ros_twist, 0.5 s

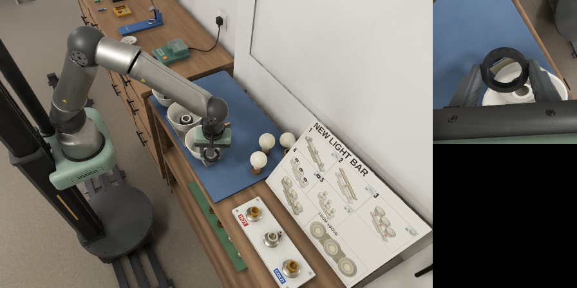R 425 -347 134, 0 8 -100, -88 48 4, 53. Base. Camera 147 -887 953, 30 55 -78, 88 -47 1

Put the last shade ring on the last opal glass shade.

twist: {linear: {x: 0.032, y: 0.160, z: -0.036}, angular: {x: -0.13, y: -0.08, z: 1.52}}
gripper: {position: 0.044}
cmd_vel: {linear: {x: 0.000, y: 0.000}, angular: {z: 0.000}}
